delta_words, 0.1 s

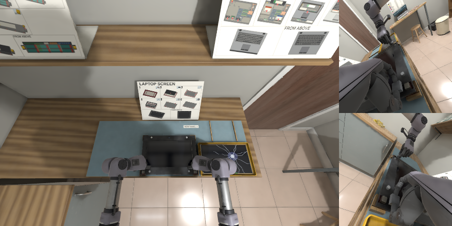R 156 868 50, -7 100 0, -98 -7 20, 9, tips 15 29 109, 22 62 110, 5 45 63, -12 43 56, -28 41 51. L -160 868 50, 6 100 -1, -98 6 -19, 9, tips 15 -29 109, 22 -62 110, 5 -45 63, -12 -42 56, -28 -40 51. Base. Head 0 64. Camera 917, 0 90 43, 100 0 0

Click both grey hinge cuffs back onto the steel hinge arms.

R right 2 down 1 near 15 cw 3 close 9t505527484i498475482m500500500r500500500l500500500 L left 1 down 1 near 14 tipaway 0 close 9t505473484i498524482m500500500r500501500l500500500 B500500500
